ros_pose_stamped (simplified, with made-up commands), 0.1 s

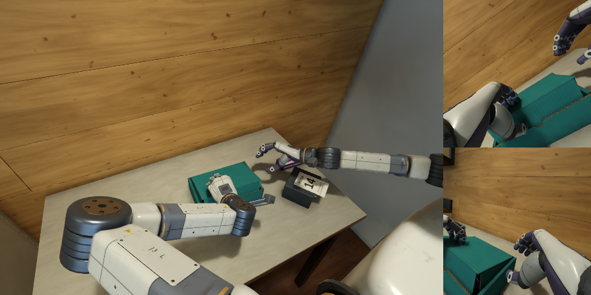R 572 -109 139, 30 61 -73, 86 16 49, 46, tips 16 17 124, 21 77 125, 5 78 125, -13 77 122, -27 79 109. L 531 78 109, 43 -12 -89, -90 4 -44, 44, tips 15 -18 124, 21 -76 125, 4 -79 126, -12 -77 122, -27 -73 109. Base. Camera 100 296 743, 68 -32 -66, -43 -90 0
right_pose: {position: {x: 0.5716, y: -0.1089, z: 0.1389}, orientation: {x: -0.537, y: -0.759, z: -0.364, w: 0.058}}
right_gripper: {position: 0.0458}
right_thumb: {thumb_x: 0.0156, thumb_y: 0.0166, thumb_z: 0.1241}
right_index: {index_x: 0.0214, index_y: 0.0771, index_z: 0.1253}
right_middle: {middle_x: 0.0045, middle_y: 0.0776, middle_z: 0.1255}
right_ring: {ring_x: -0.0128, ring_y: 0.0773, ring_z: 0.1219}
right_little: {little_x: -0.0273, little_y: 0.0795, little_z: 0.1093}
left_pose: {position: {x: 0.5313, y: 0.0781, z: 0.1090}, orientation: {x: -0.663, y: 0.713, z: -0.197, w: 0.119}}
left_gripper: {position: 0.0445}
left_thumb: {thumb_x: 0.0151, thumb_y: -0.0182, thumb_z: 0.1244}
left_index: {index_x: 0.0212, index_y: -0.0761, index_z: 0.1254}
left_middle: {middle_x: 0.0039, middle_y: -0.0793, middle_z: 0.1255}
left_ring: {ring_x: -0.0122, ring_y: -0.0774, ring_z: 0.1217}
left_little: {little_x: -0.0272, little_y: -0.0731, little_z: 0.1093}
base: {forward: 0.0000, left: 0.0000, turn_left: 0.000}

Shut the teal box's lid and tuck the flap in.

right_pose: {position: {x: 0.5807, y: -0.1403, z: 0.1565}, orientation: {x: -0.536, y: -0.759, z: -0.365, w: 0.057}}
right_gripper: {position: 0.0437}
right_thumb: {thumb_x: 0.0146, thumb_y: 0.0201, thumb_z: 0.1241}
right_index: {index_x: 0.0214, index_y: 0.0737, index_z: 0.1253}
right_middle: {middle_x: 0.0040, middle_y: 0.0740, middle_z: 0.1255}
right_ring: {ring_x: -0.0128, ring_y: 0.0733, ring_z: 0.1219}
right_little: {little_x: -0.0274, little_y: 0.0766, little_z: 0.1093}
left_pose: {position: {x: 0.5220, y: 0.0789, z: 0.0981}, orientation: {x: -0.676, y: 0.721, z: -0.135, w: 0.069}}
left_gripper: {position: 0.0413}
left_thumb: {thumb_x: 0.0150, thumb_y: -0.0196, thumb_z: 0.1243}
left_index: {index_x: 0.0212, index_y: -0.0751, index_z: 0.1244}
left_middle: {middle_x: 0.0039, middle_y: -0.0779, middle_z: 0.1255}
left_ring: {ring_x: -0.0122, ring_y: -0.0772, ring_z: 0.1217}
left_little: {little_x: -0.0273, little_y: -0.0728, little_z: 0.1093}
base: {forward: 0.0000, left: 0.0002, turn_left: 0.000}
